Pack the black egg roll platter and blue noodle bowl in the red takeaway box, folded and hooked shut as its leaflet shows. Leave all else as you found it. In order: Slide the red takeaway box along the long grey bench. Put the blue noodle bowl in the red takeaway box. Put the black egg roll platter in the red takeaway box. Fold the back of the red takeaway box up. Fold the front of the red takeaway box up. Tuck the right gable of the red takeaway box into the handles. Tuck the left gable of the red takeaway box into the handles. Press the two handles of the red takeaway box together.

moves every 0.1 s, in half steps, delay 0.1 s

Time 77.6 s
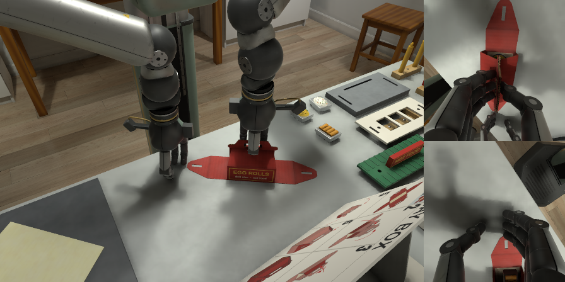C542 R472638384500600500513500599029t500475645i523523647m500522647r477523647e413528366 L519622386502599513488513402000t500513643i523496646m500496645r477496646e555520433

R510502501 Lt500486494i500508497m500507497r500509496
R507500501 L500506506t500485493i500509496m500508496r500511495
R507492501i500499500
R507484501r500500501 Lt500484492i500511495m500510496r500512494
R510476501
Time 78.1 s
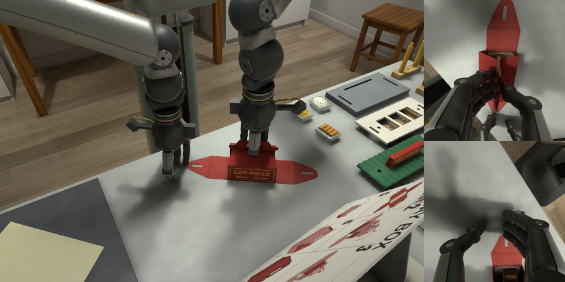C542 R474638384500600500513500599030t500475645i523523647m500523647r477524647e414527366 L520623386502599513488513402000t500512643i523495646m500496646r477495647e556520433

R512472502 Lt500483492r500513494
R516474500r500499500 Lt500482491i500511494m500510495r500513494
R518474500
R521476500r500500499 Lt500481490i500512494m500511494r500514493
R524478499
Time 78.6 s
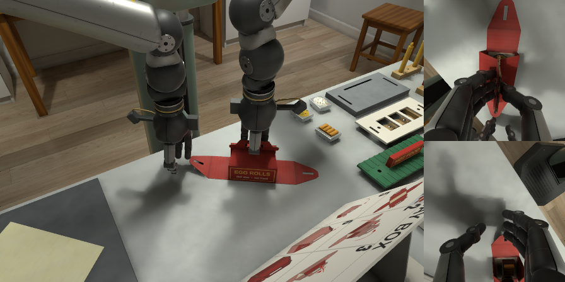C542 R475632383500600500513500599030t500475645i523523647m500523647r477523647e415524367 L520623386502599513488513402000t500512643i523496646m500496646r477496646e556520433

R507490501r500500499 Lt500479489i500513494m500512494r500515493
R482502503
R466514506
R465522507 Lt500477488i500514493m500513494r500516492
R478530505
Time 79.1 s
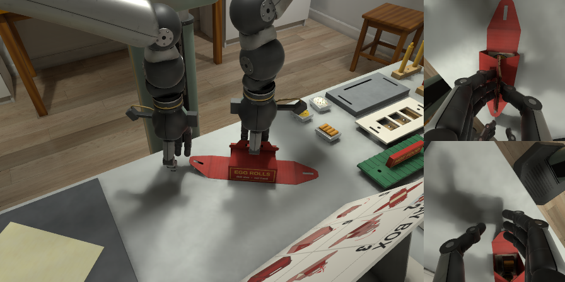C542 R474631383500600500513500599030t500475645i523522647m500523647r477523646e412524367 L520623386502599513488513402000t500512643i523496646m500496646r477496646e556520433

R495536503 Lt500476487i500515492m500514493r500517491
R502528501
Lt500475486i500516492m500515492
hold
hold
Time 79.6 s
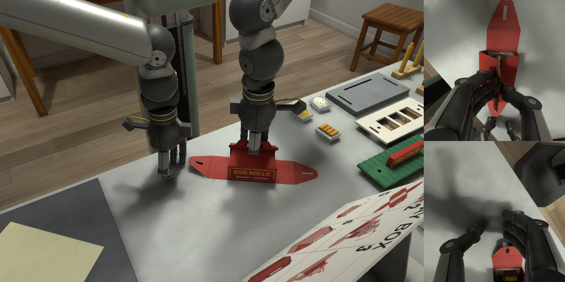C542 R471638384500600500513500599030t500475645i523522647m500523647r477523646e411528367 L520623386502599513488513402000t500512643i523496646m500496646r477496646e556520433

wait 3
R503498503
R505498504
hold
hold
R517500499e525494498
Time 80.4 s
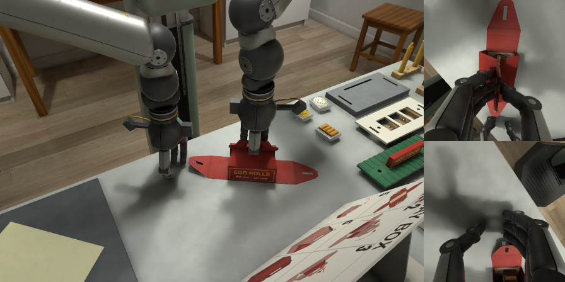C542 R472638384500600500513500599030t500475645i523522647m500523647r477523646e412528367 L519623386502599513488513402000t500512643i523496646m500496646r477496646e556520433

R534498497498498499500e532494496 Li500516491r500518490
R542494496498498496500e531500497
R544490498499500492500r500500501
R541480498499500486500
R535474498497500485500
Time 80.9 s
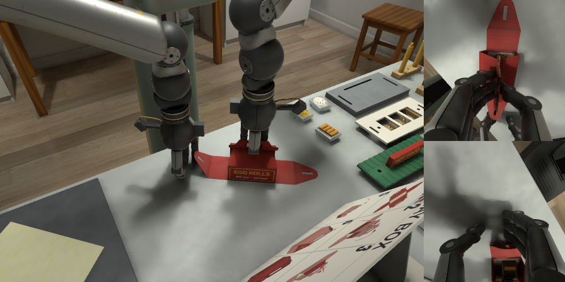C542 R480637383503600499513500599030t500475645i523522647m500523647r477524646e417528366 L519623386502599513488513402000t500512643i523496646m500496646r477497646e556520433

R532472496497500485500r500499500
R531474497497500485500
R530480499497500485500r500498500
R530484499499500483500
R531488497500500484500r500499500
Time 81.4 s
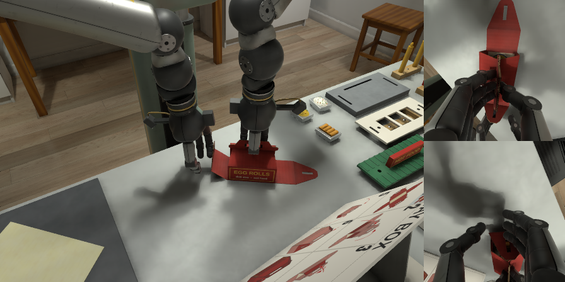C542 R489631382518598497512501599030t500475645i523522647m500523647r477523647e414526366 L519623386502599513488513402000t500512643i523496646m500496646r477497646e556520433

R530494499499500489500
R526498501499500492500
R520498501
R516498500r500501500
R516498500
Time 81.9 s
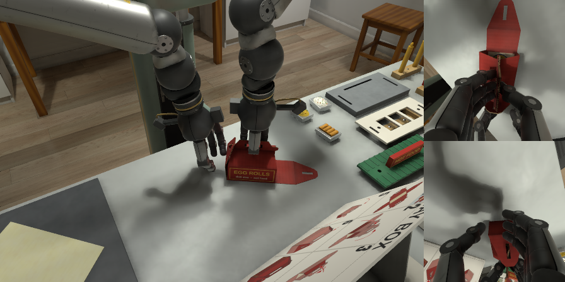C542 R496629381527596497512500599030t500475645i523522647m500523647r477522647e412528367 L519623386502599513488513402000t500512643i523496646m500496646r477497646e556520433

Rr500502500
hold
R490494502499502502500
R475488505e486486504
R458480512500500506500e472480505
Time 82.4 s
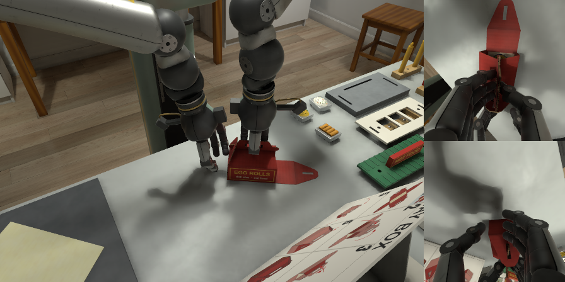C542 R497628381527596497512500599030t500475645i523522647m500523647r477523646e413528366 L520623386502599513488513402000t500512643i523496646m500496646r477497646e556520433

R453470515501500508500e476478506
R464456522500502513500
R477448528501500514500
R488450527501500514500
R493462520501500511500
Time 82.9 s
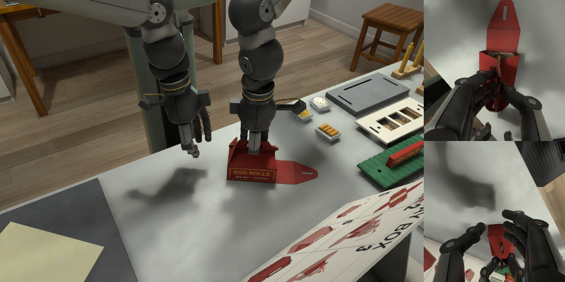C542 R487619385519598497513501599030t500475645i523522647m500523647r477523646e410520368 L519623386502599513488513402000t500512643i523496646m500497646r477497646e556520433

R495480512
R499492504500500503500
hold
hold
hold
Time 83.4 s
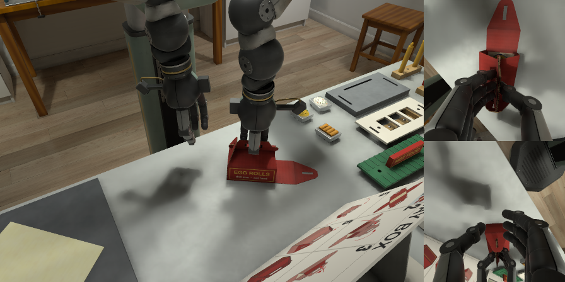C542 R486614388514599498513501599030t500475645i523522647m500523647r477523646e412516368 L519623386502599513488513402000t500512643i523496646m500497646r477497646e556520433

Lt500487494i500509496m500508496r500509495
Lt500499500i500501500m500501500r500501500
Lt500501500i500499500m500499500r500499500
Lt500501500r500499500
Lt500501500i500499500m500499500
Lt500502500i500499499r500499499
Lt500504500i500497499m500497499r500497499
Lm500497499
Lt500505501i500498500
Lm500499500
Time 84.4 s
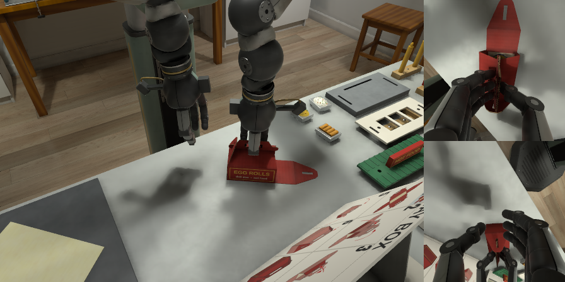C542 R486614388514599498513501599030t500475645i523522647m500523647r477523646e412516368 L519623386502599513488514402005t500515642i523492646m500493646r477493646e556520433

L499492504t500509502i500494501m500494501r500494501
L500476503t500514502i500488501m500488501r500487501
L500460500t500513502i500486501m500486501r500486501e495470503
L500448500500498500500t500507501e488452505
R512496502502500501500 L514452499497498500500t500501500e499456510
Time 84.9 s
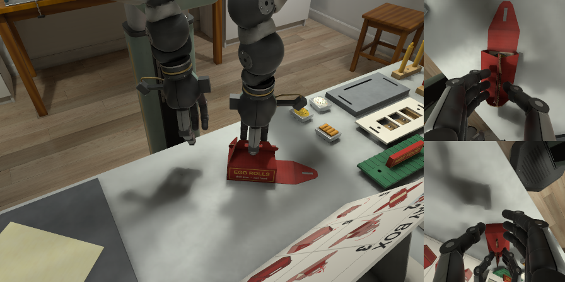C542 R486614388514599498513501599030t500475645i523522647m500523647r477523646e412516368 L519617386502599514488514402029t500528645i523481647m500481647r477481647e555513434

R533492499506500505500 L538466498494500500500t500498500e524472518
R559486495509500511500 L565482494490500502500t500497500e545484525
R585482493514498514500 L582496493487500503500t500497500
R597480493517498514500t500503500i500497500m500496500r500497500 L586502494487500503500
R599486494518500510500i500498500m500498500r500499500e605496512 L587502492487500503500
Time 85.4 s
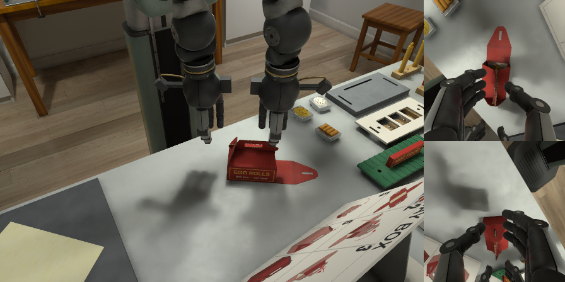C542 R501611386505600507512492599030t500475645i523522647m500523647r477523646e433513368 L534612384501600506488506401031t500526645i523477647m500477647r477477647e567508441

R588498495519500505500t500512496i500494498m500493498r500494499 L576510493490500502500t500499500
R573514494518500500500t500502500i500498500m500498500r500498500 L559524495
R551528496513500497500t500504500i500496500m500495500r500496500 L554538495499500502500
R521538497t500501502i500497501r500496501 L559548492500500503500
R504538498t500502501i500496500m500495500 L563552490
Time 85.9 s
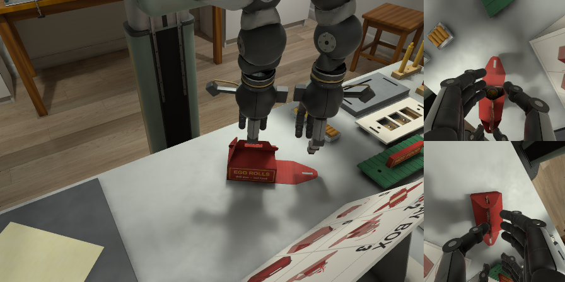C542 R520613385502598522512478597020t500481644i523518646m500518646r477519646e448517371 L551617382498600501488500401030t500525645i523477647m500477647r477477647e575512445

R497532500t500498500i500495500m500495500r500495500 L555550484
R497522503i500495500m500495500r500495500 L548550477498500499500
Rt500497500i500496500m500495500r500494500 L536546470498500496500e482558477
R499500502i500495500m500495500r500495500 L522542474e478550476
Ri500495500m500495500r500494500 L509540489498500496500e484540484
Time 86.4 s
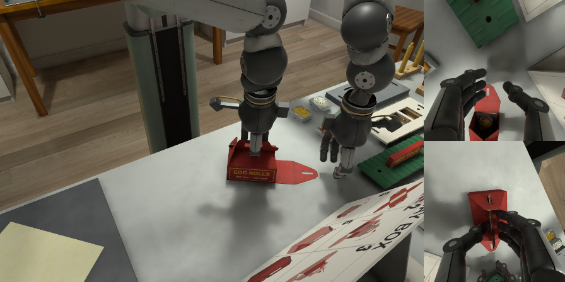C542 R520621384503598522512478597013t500480645i523512646m500511647r477512647e450521370 L566632375499600501489500401030t500525645i523477647m500477647r477477647e573526441

Ri500495500m500495500r500494500 L500532500e489528491
Ri500495500m500495500r500494500 L496526505
Rt500505499i500498499m500498499r500498499 L497514503
Rt500515495i500493497m500493497r500493497
Rt500502500i500498500m500499500r500499500 Lm500499500
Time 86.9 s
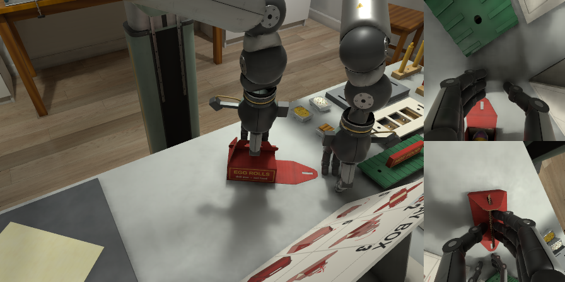C542 R520620384503598521512478597006t500481644i523505646m500505646r477505646e450521370 L567639374500600500488500401030t500525645i523478647m500478646r477478646e572530440

Rt500502501 Lr500499500
Rt500501500i500501500m500499500r500499500 Li500499500
Rt500515494i500493496m500492496r500491496
Rt500526486i500486493m500485493r500485493
Rt500527484i500485492m500485492r500484491 Lr500499501
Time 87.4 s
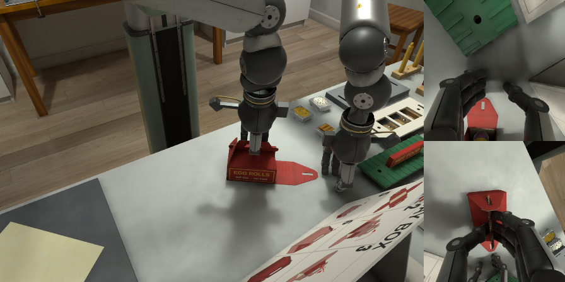C542 R520621384503598522512478597000t500488643i523503645m500502645r477502646e450522370 L567639374500600500488500401030t500524645i523477646m500477646r477477646e572530440

Rt500524486i500485493r500485492
Ri500484492m500490494r500484491 L496506502m500499501
R499500502500500500500m500490495 L490504502t500500501
L485502503
L482502503
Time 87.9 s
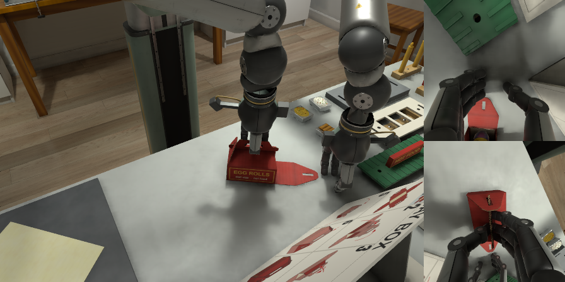C542 R520621384503597522512478597000t500491642i523502645m500499644r477502646e450522370 L566639374500600500488500401030t500524645i523477646m500477647r477477647e572529440

L483504504
L485504506t500501500r500500501
L488502505
L489502504
L490496502t500501500
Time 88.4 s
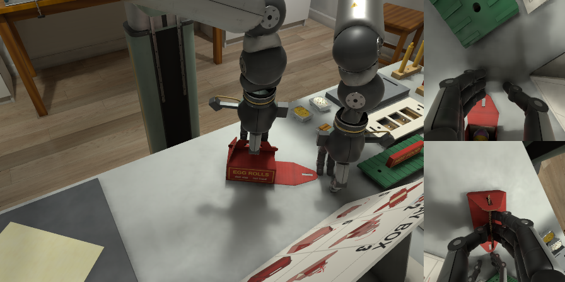C542 R520621384502597522512478597000t500490642i523502645m500499644r477501646e450522370 L564638374501600500488500401030t500524645i523477647m500477647r477478647e572529440

L489488504
L489480504m500501500
L486474504r500499500
L483474504
L482476503
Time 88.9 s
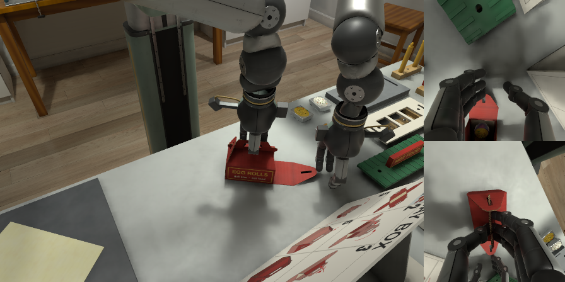C542 R520620384502597522512478597000t500490642i523502645m500499644r477501645e450521370 L562634374501600500488500401031t500525645i523477647m500477647r477477647e572527440

L481478505
L476480506r500499500
L487488503
L510500501r500498500
L530514499
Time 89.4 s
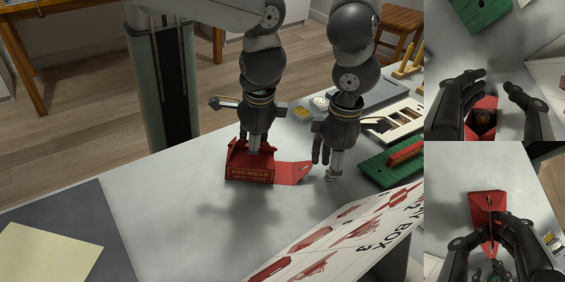C542 R520621384502597522512478597000t500490642i523502645m500499644r477501646e450522370 L560630374500600500488500401030t500525645i523477647m500477647r477476647e572524441

L535522498
L524528499r500501500
L509534502
L500528503
L497514503
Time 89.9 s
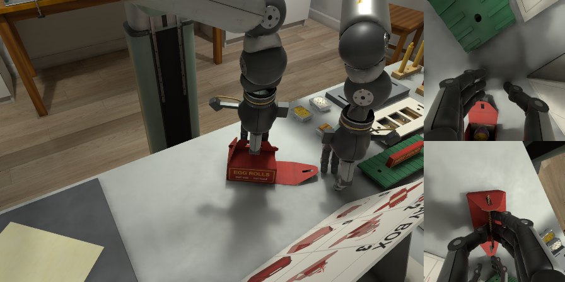C542 R520621384503597522512478597000t500490642i523502645m500498644r477501646e450521370 L566638374500600500488500401030t500525645i523477647m500477647r477476647e572528440

hold
Lt500499500
hold
hold
L482498503
L466498503500500503500m500499500
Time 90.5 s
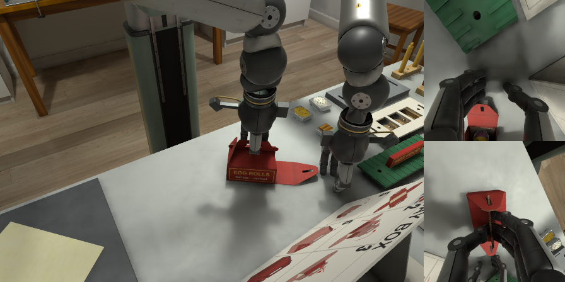C542 R520621384502597522512478597000t500490642i523502645m500498644r477501646e450521370 L564638374500600500489500401029t500524645i523477647m500478647r477477647e572529440

L458494504500500506500m500499499
L456488505502500510500m500499500
Rt500522487i500484491r500484491 L458478506501500514500
L464474506501500514500
L469472505501500514500r500501499
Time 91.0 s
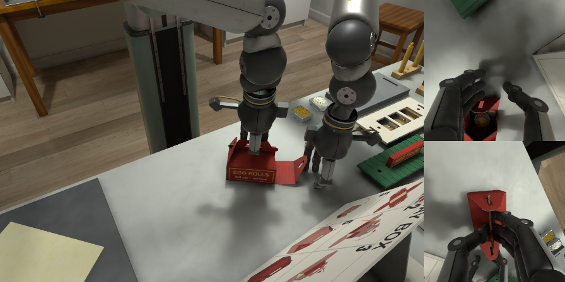C542 R520621384503597522512478597000t500490642i523502645m500498644r477501645e450522370 L554635375492600501488500401030t500524645i523477647m500476647r477476647e572529440

L471476507501500517500m500501500
L471480507501500517500r500501499
L472484505503500515500r500501500
L469490505501500514500
L466494506501500514500
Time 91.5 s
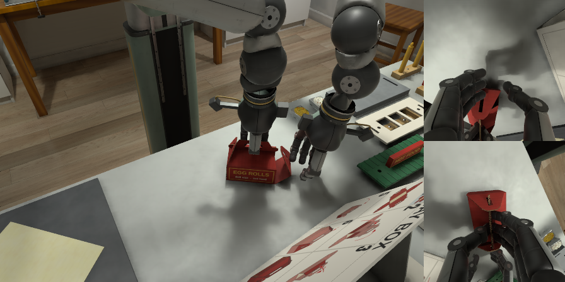C542 R520621384502597522512478597000t500490642i523502645m500499644r477501645e450522370 L545629376477597503488500401030t500524645i523477647m500477647r477478646e575527442

L471500507r500500501
R502498501 L478504505500500503500
L483500504r500499501
L483498504r500498501
hold
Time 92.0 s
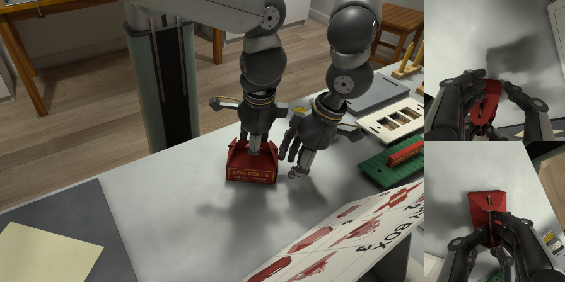C542 R520621384502597522512478597000t500490642i523502645m500498644r477501645e450522370 L540629377473596504488500401030t500524645i523477647m500477647r477479646e575528442

hold
L510496501498500499500r500497501
Rt500522488i500483490 L527490499498500496500
L544480500498498493500
L547470503499498492500r500500499
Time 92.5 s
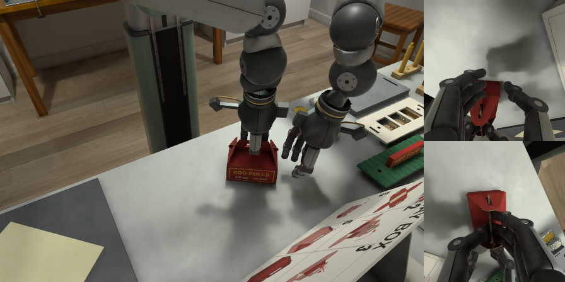C542 R520621384503597522512478597000t500490642i523502645m500498644r477501645e450522370 L544628376474597503488500401030t500524645i523477647m500477647r477476647e576527443

L538456514499500489500r500501500
L529444522499500486500
L518450523500500487500
L511462517499500492500
L507480511500500494500
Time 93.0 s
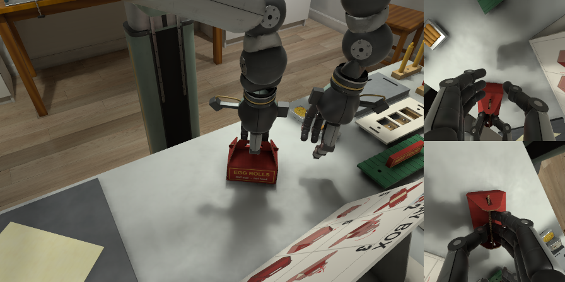C542 R520620384503598522512478597000t500490642i523502645m500498644r477501645e450521370 L553616380485599502488500401030t500524645i523477647m500477647r477477647e579518447

L502492504
hold
hold
hold
hold
hold
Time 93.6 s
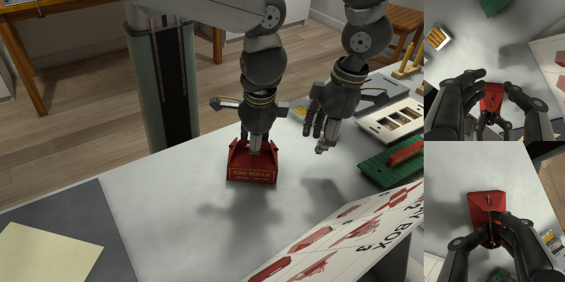C542 R520621384503597522512478597000t500490642i523502645m500498644r477501645e450521370 L553614380486599502488500401030t500524645i523477647m500477647r477477647e580516448

hold
L497498503
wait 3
Rt500511495i500491496m500495498r500491496
Rt500499500i500499500m500499500r500499500
Ri500501500m500501500r500501500
hold
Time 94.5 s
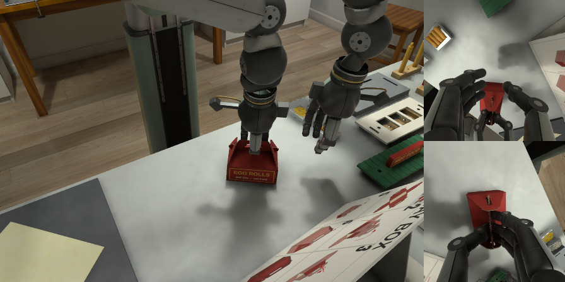C542 R520620384503598522512478597000t500489643i523502645m500498644r477502646e450521370 L553614381486599502488500401030t500524645i523477647m500477647r477477647e580516448

Rt500500499i500501499m500502499r500501499
Ri500501500m500502500r500501500
Rt500497500i500504500m500504500r500504500
Rt500496500m500505500
Rm500504500r500502500
Ri500501500m500502500
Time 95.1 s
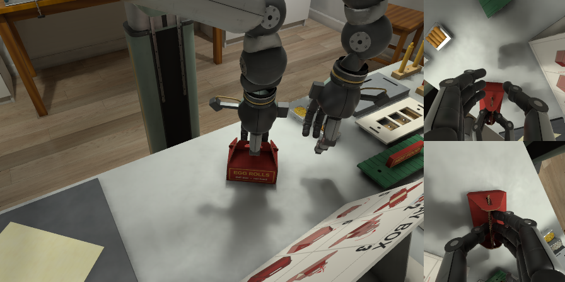C542 R520621384503598522512478597002t500485643i523507645m500504644r477506646e450521370 L553614381486599502488500401030t500524645i523477647m500477647r477477647e580516448

R499488502497500500500t500495501i500507500m500508501r500507500 L503492503500500497500t500503500i500498500m500497500r500497500
R497468500489502501500t500491502i500512501m500514502r500513501 L510480501498502493500t500507500i500494500m500493500r500494500
R490448502483502501500t500488502i500515501m500517502r500516501 L515470497499502489500t500510500i500491500m500490500r500490500
R481440505480502502500t500486501i500515501m500516501r500516500 L518466500499500486500t500512500i500489500m500489500r500489500
R462442505480500502500t500486501i500514501m500515501r500514500 L517466499497500487500t500512500i500489500m500489500r500489500
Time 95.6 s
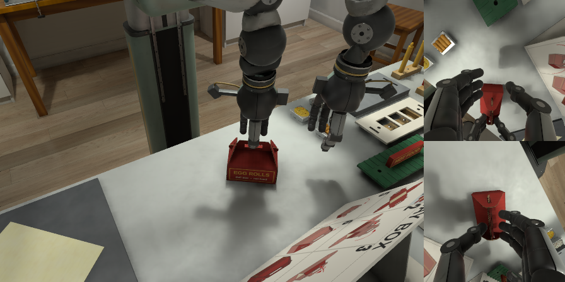C542 R519613384502599513513487598024t500476644i523519646m500518646r477518647e449517371 L556610380492600501488500401043t500531645i523471647m500470647r477470647e579513448

R437446507482500503500t500487500i500512500m500513500r500512500e458438506 L517468499499502489500e484472497
R427454509487500503500e451434508 L513476497499502492500
R433464509490500502500t500496500i500505500m500505500r500505500e454456505 L504486501500500494500
R456478505t500499500e469480503
R482490503t500502500
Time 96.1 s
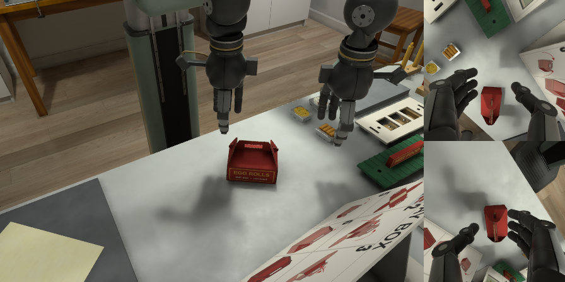C542 R503601386501600500513500599052t500462645i523532646m500532646r477532647e437502372 L559604380500600500487500401061t500540645i523462647m500461647r477462647e577507448

hold
Rt500503500
R500498503
hold
hold
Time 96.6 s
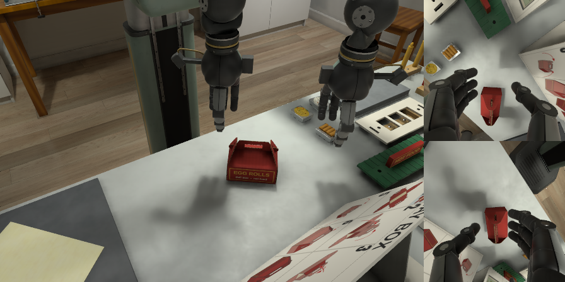C542 R502600386500600500513500599050t500465645i523533647m500533646r477533646e435501372 L560604379500600500487500401062t500541645i523462647m500461647r477461647e576507448

hold
R520508498506500500500t500501500i500498500m500499500r500498500
R541520495513500497500t500505500i500495500m500495500r500495500
R562530489520500498500t500508500i500491500m500492500r500492500
R570538488524500497500t500511500i500489500m500489500r500489500
R562546492521500497500t500503500i500498500m500499500r500498500
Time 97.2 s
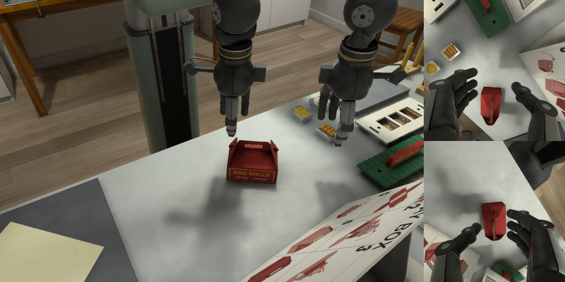C542 R510604384501600509513491599043t500468645i523529647m500529646r477529647e441506372 L560604379500600500487500401062t500541645i523462647m500461647r477461647e576507448

R541550495514500499500t500512497i500494499m500494499r500494499
R520546498507500498500t500501500i500498500m500499500r500499500 L497498503
R505540504t500504500i500495500m500496500r500495500
R500534506t500502501i500496500m500496500
R499526504t500503501i500495500m500496500r500496500
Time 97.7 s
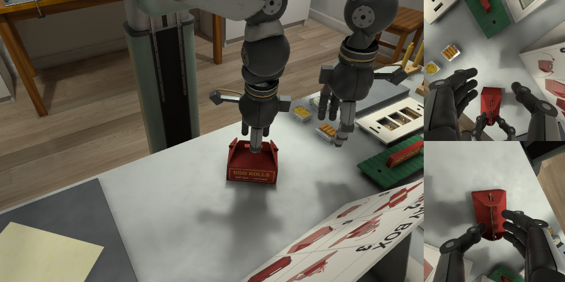C542 R520617383502598521513479597028t500477644i523521646m500523646r477522646e450517371 L560604379500600500487500401062t500541645i523462647m500461647r477461647e577507448

R499514504t500504500i500496500m500496500r500495500
Rt500504500m500496500
Rt500510497i500495499m500495499r500495499
Rt500501500i500499500m500500501r500499500
Rt500502500i500496500m500498500r500497500
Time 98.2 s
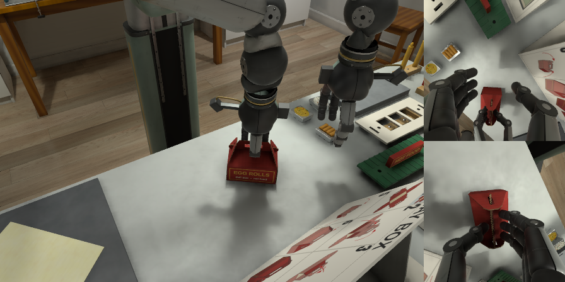C542 R520621384502598521513479597017t500482644i523516646m500517646r477516646e451519371 L560604379500600500487500401062t500541645i523462647m500461647r477461647e576507448

Rt500502502i500496501m500497501r500496501
R499500502t500503501i500496500m500495500
Rt500504500i500495500m500495500r500495500
Rt500505500i500494500m500495500r500494500
Rt500505500m500495500r500494500
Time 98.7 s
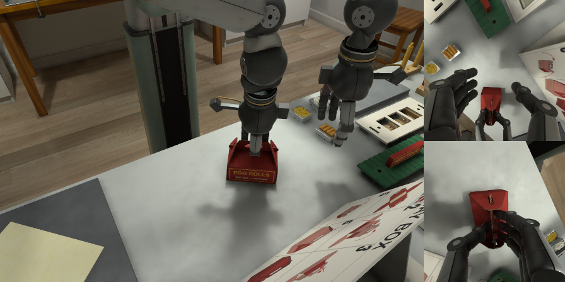C542 R520621383503598521513479597007t500487645i523509647m500511647r477510647e451519371 L560604379500600500487500401062t500541645i523462647m500461647r477461647e576507448

Rt500505500i500495500m500495500r500495500
Rt500505500m500495500r500496500
Rt500506497i500496498m500497498r500496498
R499498502497500500500t500517491i500490495m500492496r500490495
R499498504492500501500t500527483i500484492m500487493r500484492
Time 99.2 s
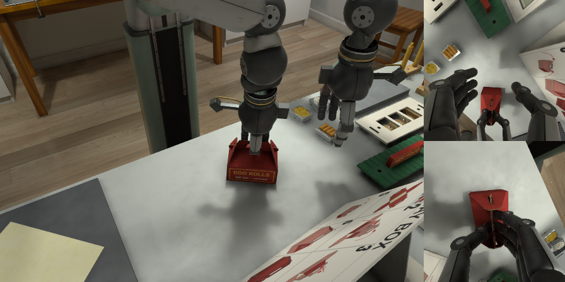C542 R520621383503598520513480597000t500490645i523506647m500506646r477506647e451519371 L560604379500600500487500401062t500541645i523462647m500461647r477461647e576507448

R499498507486500501500t500528481i500483491m500487493r500483491
R499498507480500502500t500527483i500482491m500490495r500482491e522484511
R499498507479500503500t500525484i500481490m500489495
R499500507479500503500r500482490
R499502504479500503500
